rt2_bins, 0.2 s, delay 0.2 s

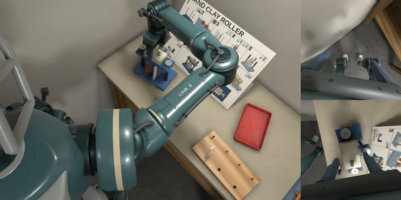R 504 -350 183, 0 0 -100, 76 -65 0, 66. L 295 62 21, 17 -3 -99, -21 -98 -1, 110. Base. Camera -110 -255 981, 44 -6 -89, -8 -100 3

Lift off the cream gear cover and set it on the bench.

0 128 128 127 128 128 127 101 128 128 128 128 128 128 0 128 128 128
